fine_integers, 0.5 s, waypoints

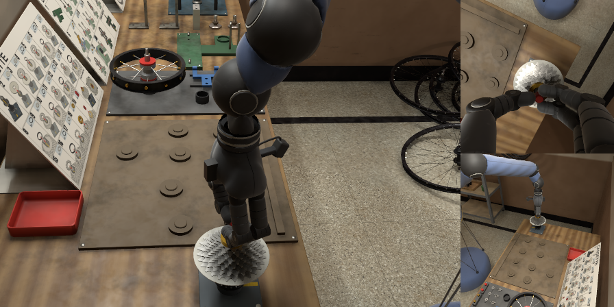R 731 -449 147, -1 0 -100, 35 94 0, 3, tips 0 -14 158, 15 11 160, -15 11 160. Base. Camera 1137 -88 728, -58 -53 -62, -70 71 4
73146,-44928,14721,-5574,-30844,-2,262,0,-1438,15813,1517,1085,16012,-1517,1062,16024,0,0,0

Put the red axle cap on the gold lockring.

73185,-44939,14266,-5577,-30851,2,56,0,-1168,15700,1517,841,15904,-1517,824,15920,0,1,3
